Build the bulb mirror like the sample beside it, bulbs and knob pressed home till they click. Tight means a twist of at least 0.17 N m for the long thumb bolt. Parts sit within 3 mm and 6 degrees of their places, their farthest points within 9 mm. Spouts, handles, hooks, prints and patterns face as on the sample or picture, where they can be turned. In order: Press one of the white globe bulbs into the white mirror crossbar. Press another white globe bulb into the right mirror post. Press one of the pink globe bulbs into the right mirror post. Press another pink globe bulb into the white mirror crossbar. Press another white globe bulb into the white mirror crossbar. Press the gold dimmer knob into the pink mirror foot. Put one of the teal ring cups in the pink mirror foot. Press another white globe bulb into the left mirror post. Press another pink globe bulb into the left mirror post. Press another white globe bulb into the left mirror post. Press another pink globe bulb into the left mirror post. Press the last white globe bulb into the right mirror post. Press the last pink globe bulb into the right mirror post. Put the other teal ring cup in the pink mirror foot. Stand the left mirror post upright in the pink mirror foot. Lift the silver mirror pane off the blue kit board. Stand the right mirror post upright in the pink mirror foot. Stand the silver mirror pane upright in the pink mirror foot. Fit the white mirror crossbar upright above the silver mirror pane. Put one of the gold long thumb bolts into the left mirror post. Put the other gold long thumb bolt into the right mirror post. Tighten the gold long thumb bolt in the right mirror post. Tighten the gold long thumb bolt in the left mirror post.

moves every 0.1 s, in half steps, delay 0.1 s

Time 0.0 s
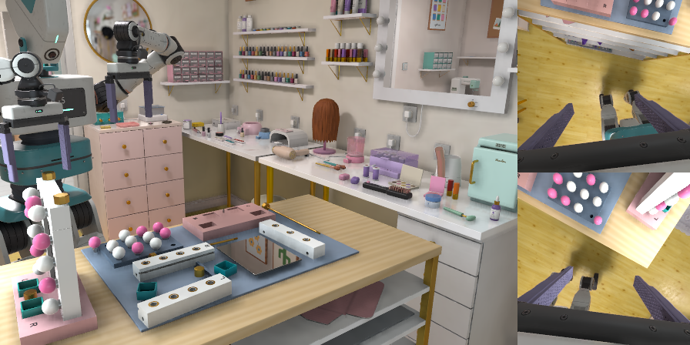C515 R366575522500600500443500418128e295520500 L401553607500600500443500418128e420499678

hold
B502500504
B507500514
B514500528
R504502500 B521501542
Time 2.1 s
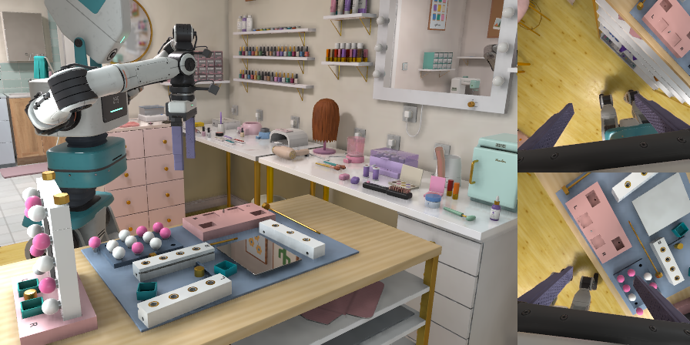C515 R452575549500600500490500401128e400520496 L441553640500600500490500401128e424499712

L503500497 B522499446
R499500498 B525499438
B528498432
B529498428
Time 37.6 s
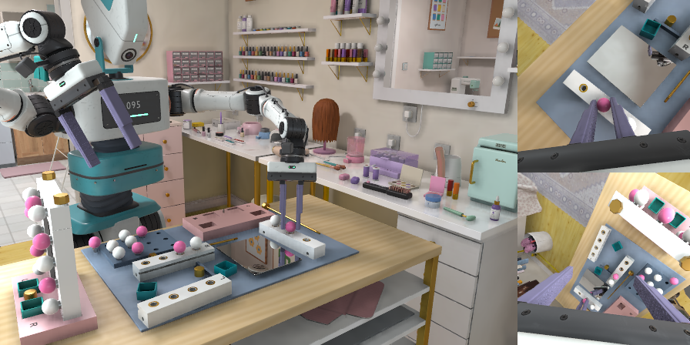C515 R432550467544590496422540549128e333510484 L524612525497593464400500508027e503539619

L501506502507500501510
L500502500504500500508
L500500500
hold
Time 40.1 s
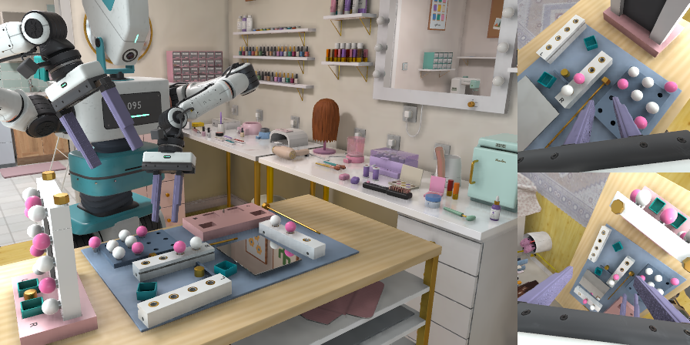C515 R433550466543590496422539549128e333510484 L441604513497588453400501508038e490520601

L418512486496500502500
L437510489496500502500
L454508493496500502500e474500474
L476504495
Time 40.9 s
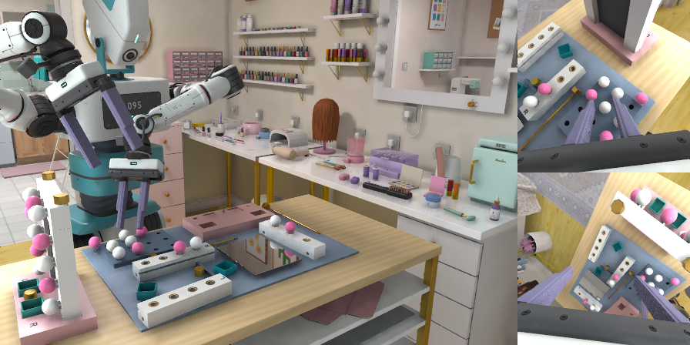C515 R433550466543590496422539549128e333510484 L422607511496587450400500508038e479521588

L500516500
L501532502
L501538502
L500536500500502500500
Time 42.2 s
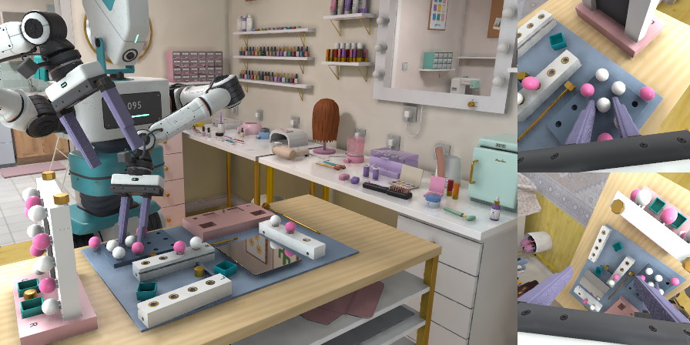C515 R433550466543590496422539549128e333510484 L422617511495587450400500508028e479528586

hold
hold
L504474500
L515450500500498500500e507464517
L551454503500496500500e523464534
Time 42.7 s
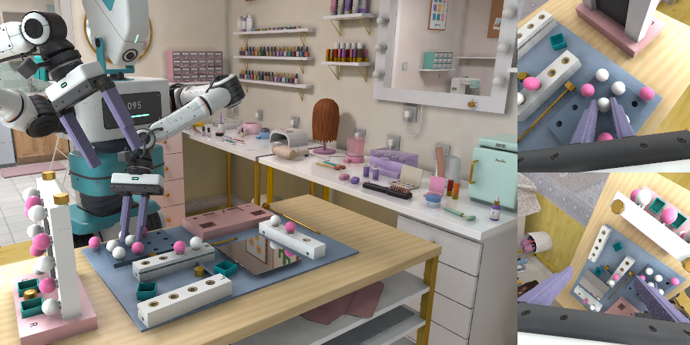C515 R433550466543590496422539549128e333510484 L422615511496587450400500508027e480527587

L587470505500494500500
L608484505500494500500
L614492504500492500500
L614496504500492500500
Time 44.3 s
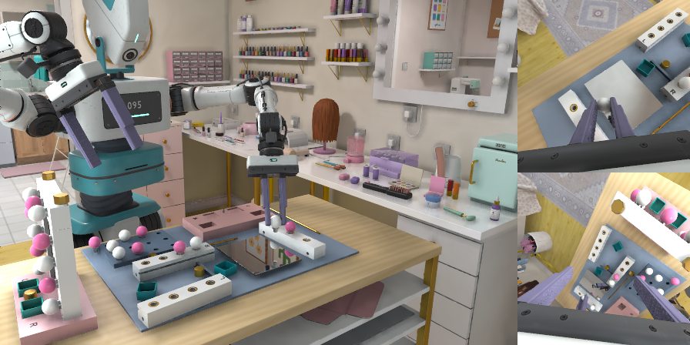C515 R433550466543590496422540549128e333510484 L517604513506587451401499486027e503532619

L574502502501494497500
L546516501
L520528500
L506520500
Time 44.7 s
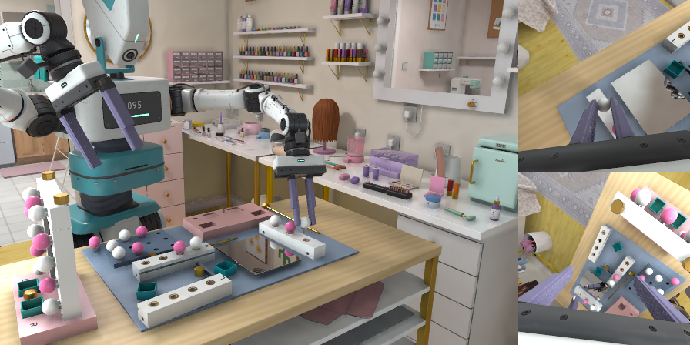C515 R433550466543590496422539549128e333510484 L533605513509587451402500482027e502537616

hold
hold
hold
L499508498
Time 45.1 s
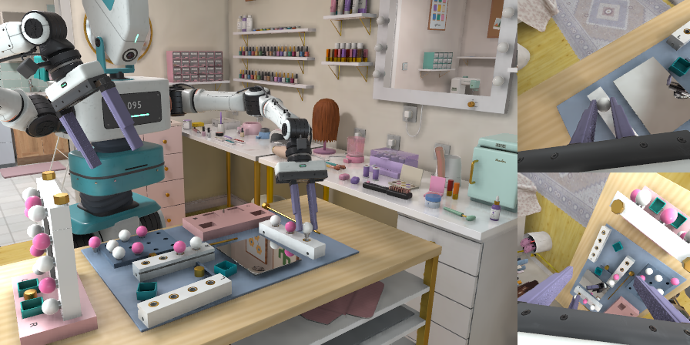C515 R433550466543590496422539549128e333510484 L534608513509587451402500482027e502539616

L499516498
L499520498
L500518500
L500518500e498502496
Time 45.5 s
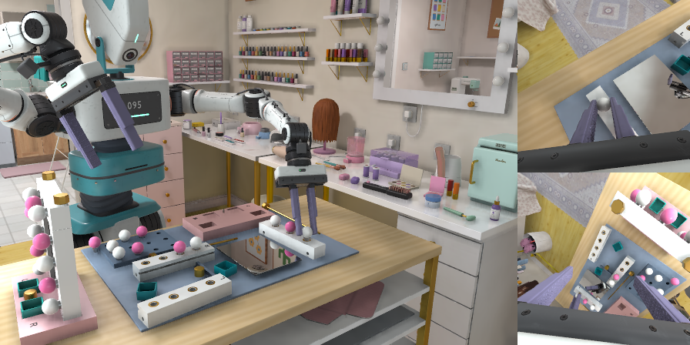C515 R433550466543590496422539549128e333510484 L534611513509587451402500482027e502540615

L500516500
hold
hold
hold
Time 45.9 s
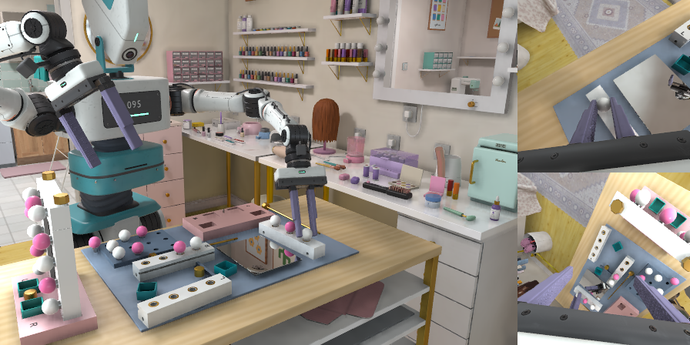C515 R432550466543590496422540549128e332509484 L534612512509586450402500482027e502540615

hold
L501530502
L501544502
L501554502
L499560503
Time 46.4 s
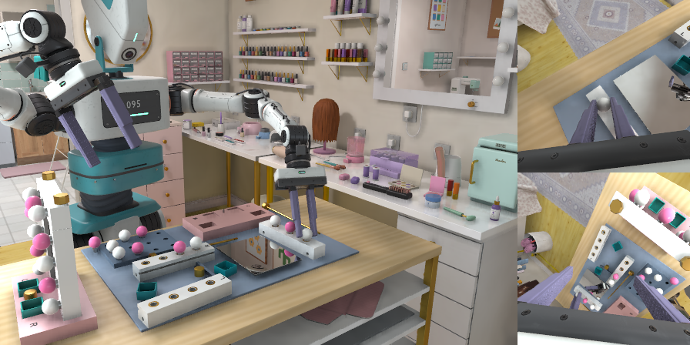C515 R432549467544590496422540549128e332509484 L534612512510585449402501482027e502541615

L499562503
L500562504
hold
hold
L499532503
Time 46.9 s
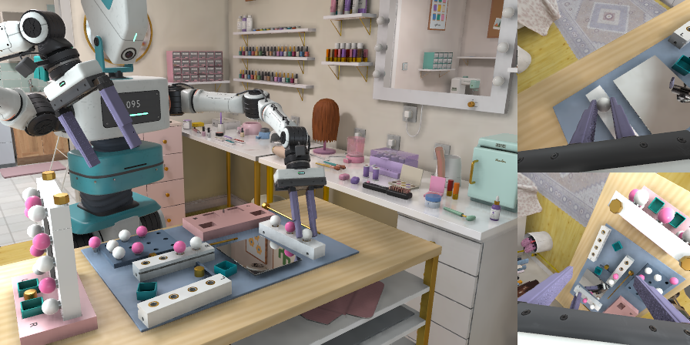C515 R432549467544590496422540549128e332509484 L534612512510585448402501482027e502542616

L499508503510500502510
L499502503508500503508
hold
hold
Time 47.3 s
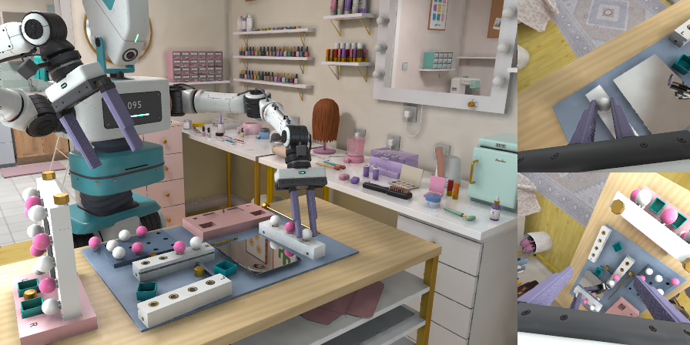C515 R433550466543590496422539549128e332510484 L534612512509586450402500482027e502541615

L500500500
hold
hold
hold
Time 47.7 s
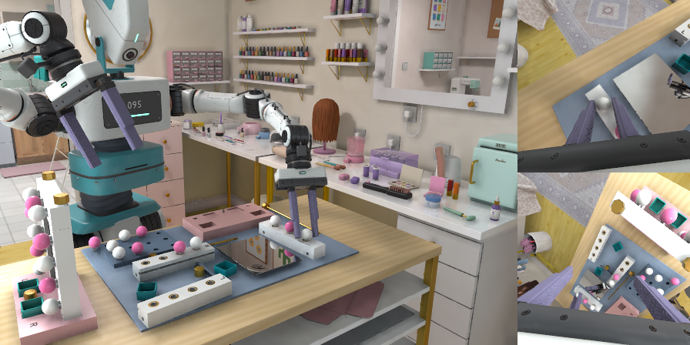C515 R433550466543590496422539549128e332509484 L534612513509587451402500482035e502541615

hold
L497474497
L486450493500502500500e498466501
L457444479502506499500
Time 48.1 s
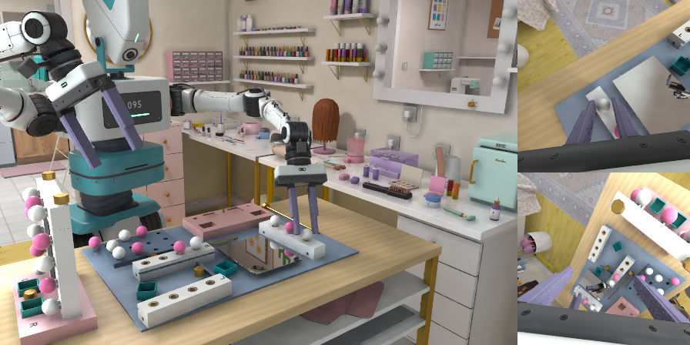C515 R433550466543590496422539549128e333510484 L532607512509587451402500483035e502537615

L426450463506508500500
L411456453507510501500
L406462450507510501500
L403474449509512501500e465474447
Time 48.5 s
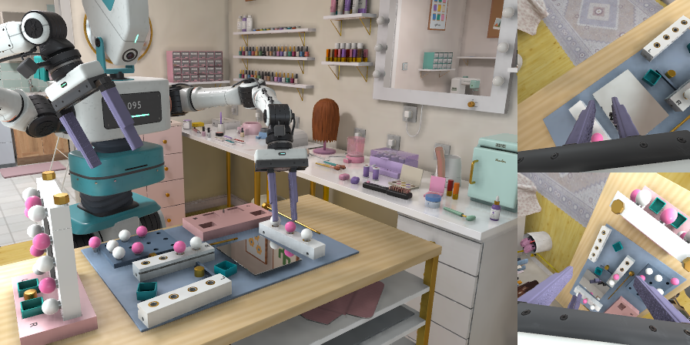C515 R433550466543590496422539549128e333510484 L516598504506589454401500489035e499532610

L401490450509512501500e461484438
L401510450507512501500e460496441
L403528449507512501500
L407542452507510501500
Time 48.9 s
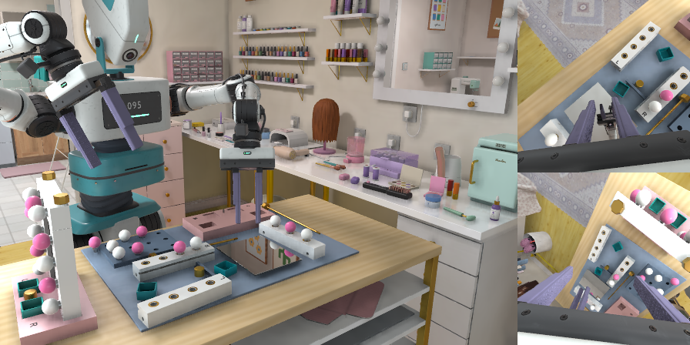C515 R433550466543590496422539549128e333510484 L491598492501592460400501499035e487529594

L413550456507510501500
L426548462504510500500
L439542467502508499500
L451534475503506501500
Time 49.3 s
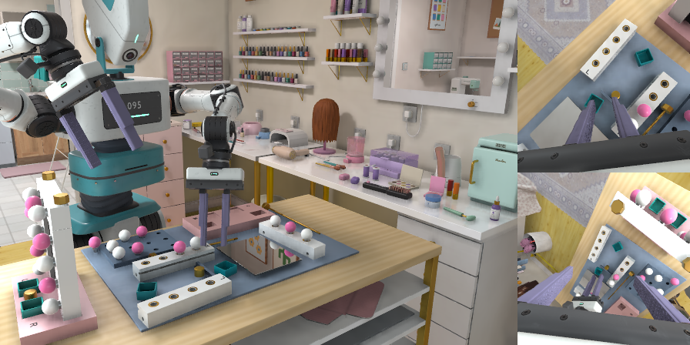C515 R433550466543590496422539549128e333510484 L474608484498593465400500506035e477536583

L462524481503504501500
L480512489
hold
hold
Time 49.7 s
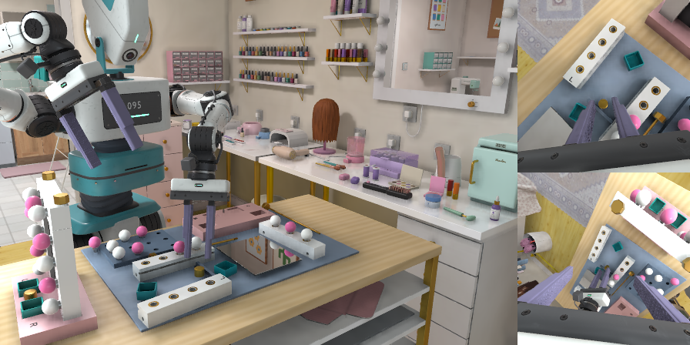C515 R432550466543590496422539549128e333510484 L469612481497594466400500508035e472539579

hold
L503522501
L503544501e496520495
L502544499e495516493
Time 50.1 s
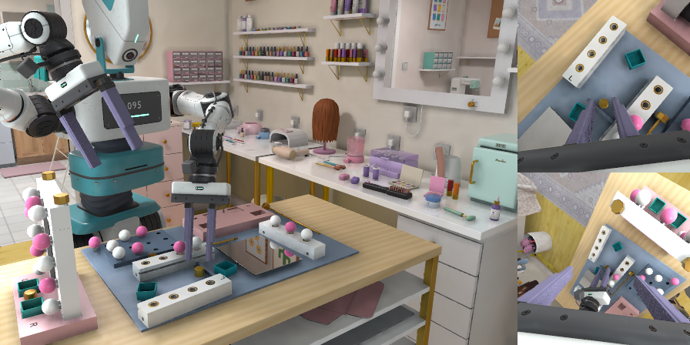C515 R432550466543590496422539549128e333510484 L469615482497594466400500508035e472540579

L500530500e495514493
L500516500
L500514500502502499500
L500514500502502499465
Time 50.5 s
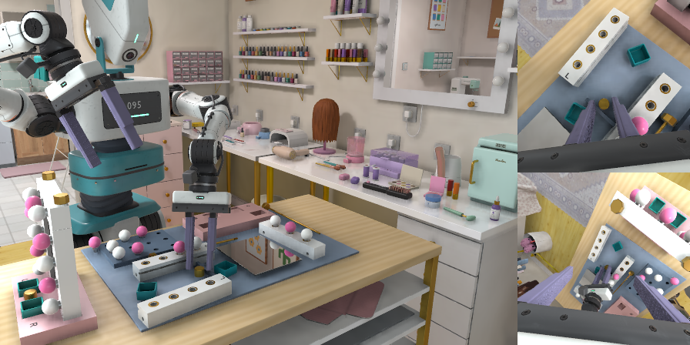C515 R432550466543590496422540549128e333510484 L469619482498594466400501508035e471542578

hold
L500514500501500502500
hold
L490514502
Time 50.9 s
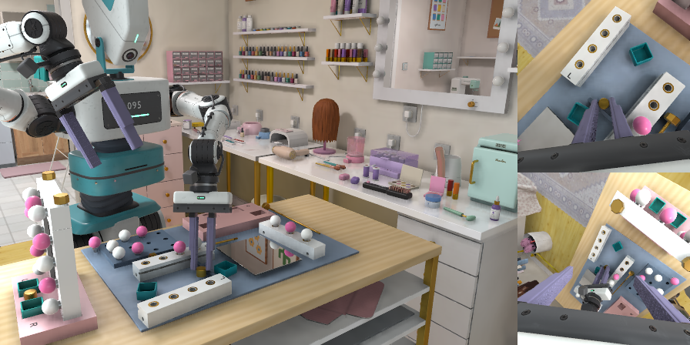C515 R433550466543590496422540549128e333510484 L471619481499594465400502508021e471542578

hold
hold
hold
L490488502
L490458502
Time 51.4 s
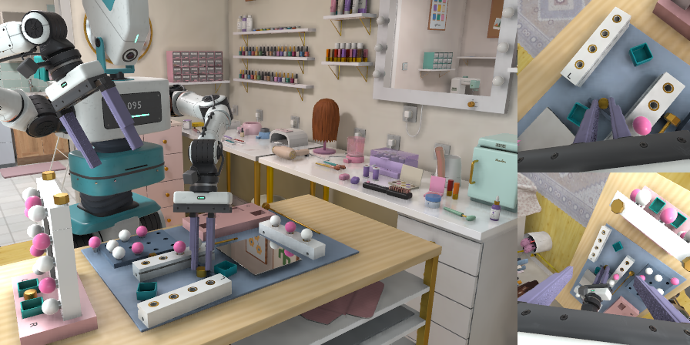C515 R433550466543590496422539549128e333510484 L469618482498594466400501509020e472542579

L500420500
L499404509
L503414540e540434540
L506438571e564434566
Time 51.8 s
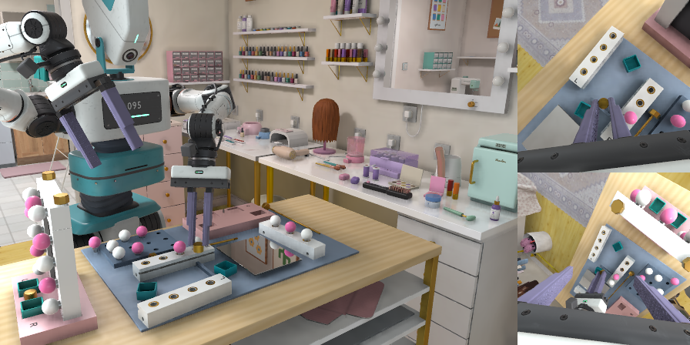C515 R432550466543590496422539549128e333510484 L469602483498594466400501508020e473534580

L508466596e572446585
L507490610e569460593
L506502612e560468597
L506502612e550474594
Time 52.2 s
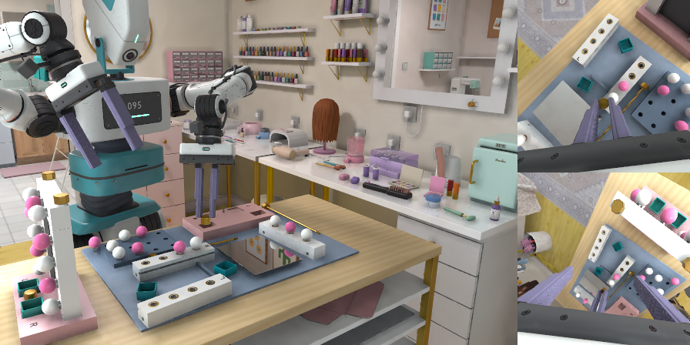C515 R433550466543590496422539549128e333510484 L471595505498594465400501508020e489522598

L508502614e542480595
L508504614e534484598
L506504614e528490599
L506502612e521492602
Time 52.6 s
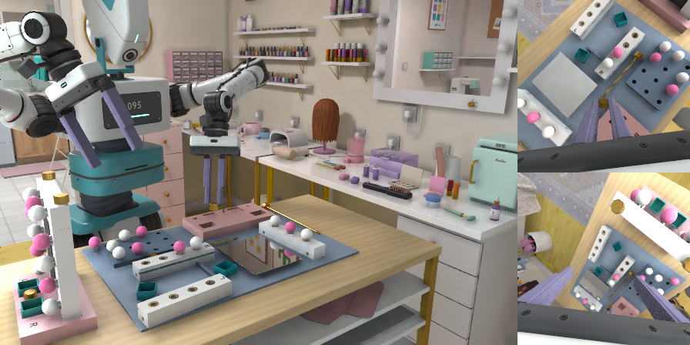C515 R433550466543590496422539549128e333510484 L474595533498594465400501508020e501516625

L506502612
L507504612
L507510605
L506522593
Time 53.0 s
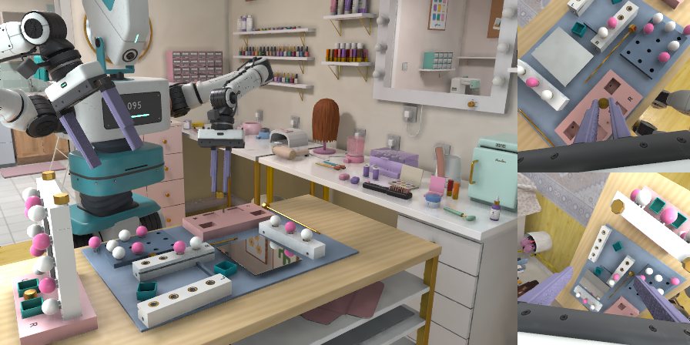C515 R433550466543590496422539549128e333510484 L476596557498594465400501508020e503517649

L504542557e500518552
L500558522
L499554503
L500542500
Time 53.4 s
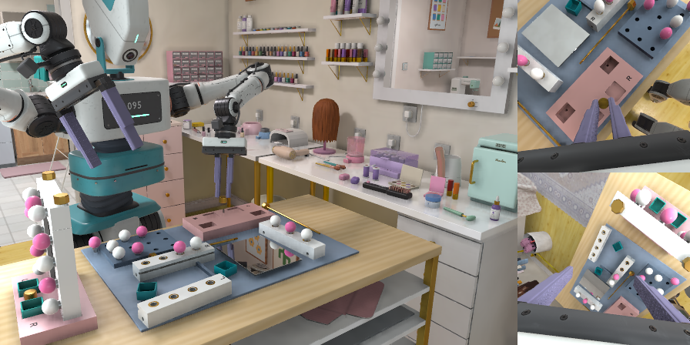C515 R433550466543590496422539549128e333510484 L476605564497594466400500509020e504521655

L501522502
hold
hold
hold
L502498499
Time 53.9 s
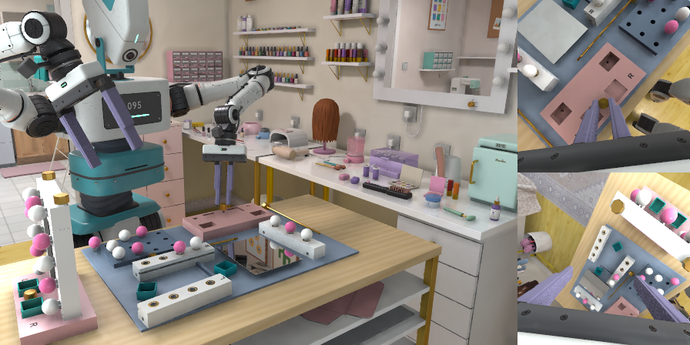C515 R433550466543590496422539549128e333510484 L476609565497594466400500508020e505524654

L503498501
L501498502
hold
hold
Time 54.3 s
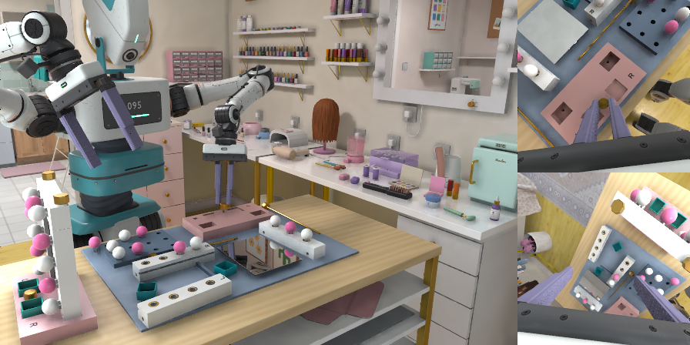C515 R433550466543590496422539549128e333510484 L477609565497594466400500508020e505523655

hold
L500506500
L500510500
hold
L500502500
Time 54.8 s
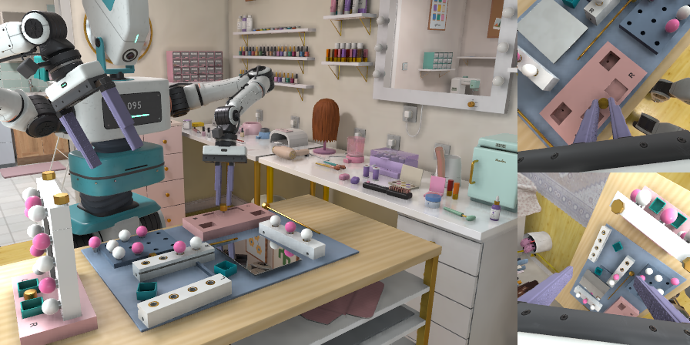C515 R433550466543590496422539549128e333510484 L477610565497594466400500508020e505524654

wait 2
L500506500
L500512500
L500516500
L500514500
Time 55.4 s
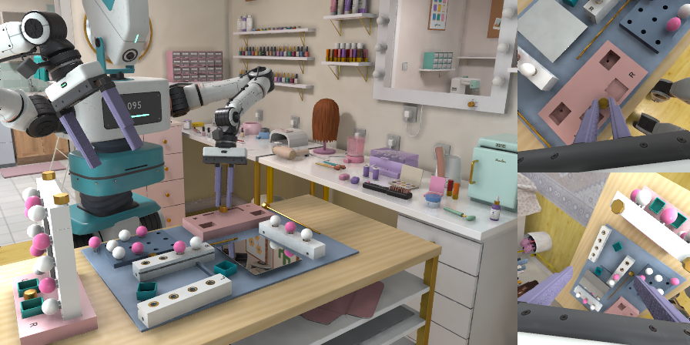C515 R433550466543590496422539549128e333510484 L477612565497594466400500508020e505525654

L500516500
hold
hold
L500520500
L500524500
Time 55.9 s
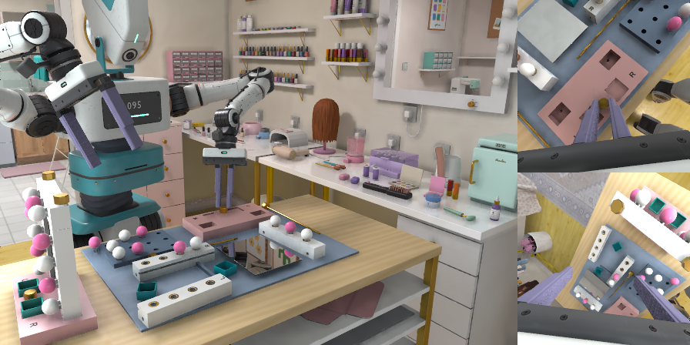C515 R432550466543590496422540549128e333510484 L477612565498594465400501508020e505525654

L500526500
L500528500
hold
hold
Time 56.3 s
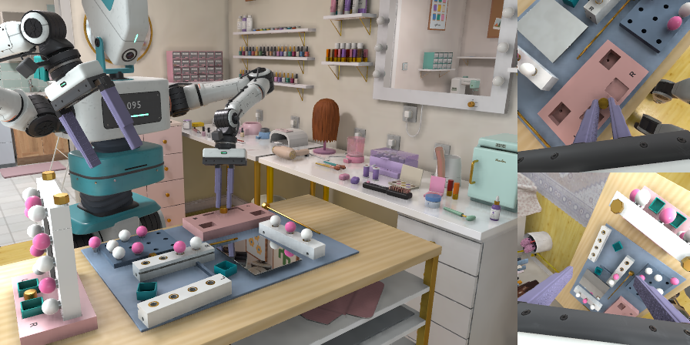C515 R432550466544590496422540549128e333510484 L477612565498593465400501508020e505525655

L500514500
L500502500503500503511
L499500498
hold
L499500498500500500500
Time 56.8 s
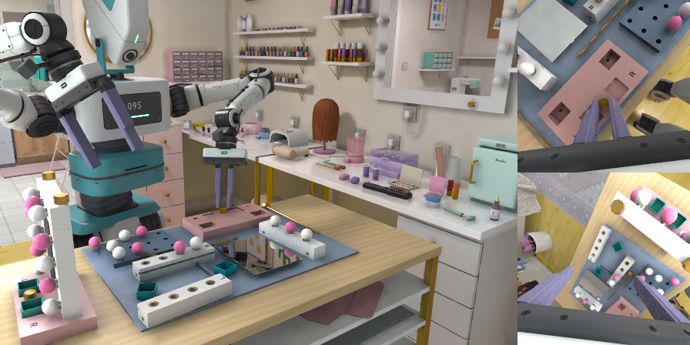C515 R433550466543590496422539549128e333510484 L477612565498594466400501509020e505525654

hold
hold
hold
hold
L501478491500496500500e497482493
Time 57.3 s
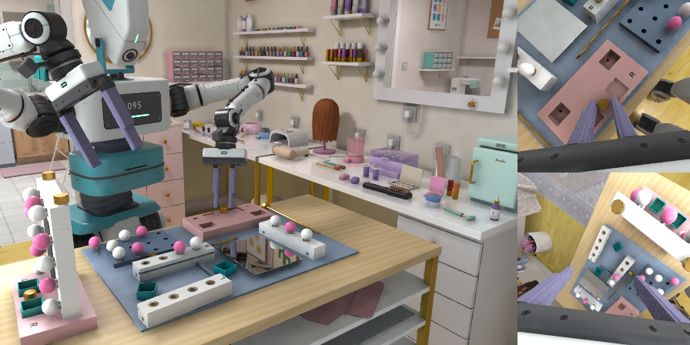C515 R433550466543590496422539549128e333510484 L477612565498594466400501509031e505525654

L503458475500492500520e496470480
L508470436497480499500e500474442
L511494402497468499500
L513506386497464499500
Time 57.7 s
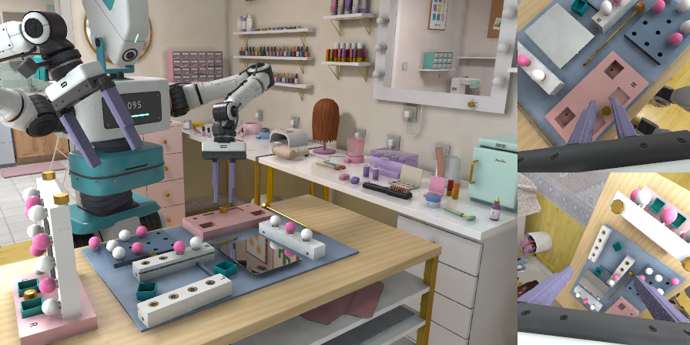C515 R432550466543590496422539549128e333510484 L478606555502594465400501497031e504520641

L514506384495462498500
L513506386495462498500e476502384
L513504384495462498500e466504386
L514506384495462498500e459514391
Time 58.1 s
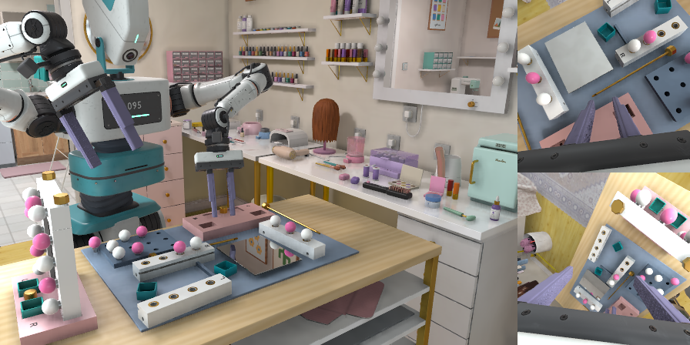C515 R433550466543590496422539549128e333510484 L480608529513593465405501468051e498521614

L515508385495462498500e452524394
L514506388495462498500e443526398
L513504391495462498500e434534404
L513504401495466498500e429536413
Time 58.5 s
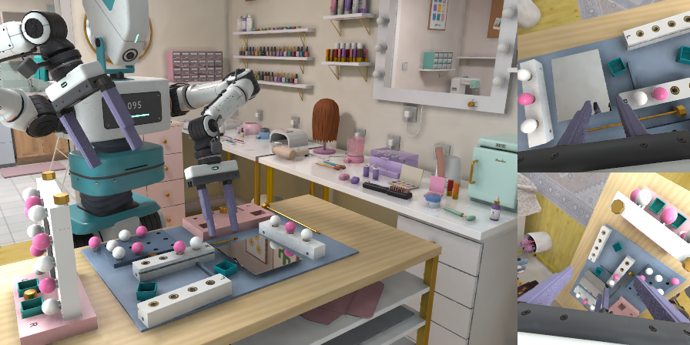C515 R433550466543590496422539549128e333510484 L482609504523592469418501442051e485527591

L512506415495472498500
L511504433497478497500
L508502451497484497500
L506500474497492497500
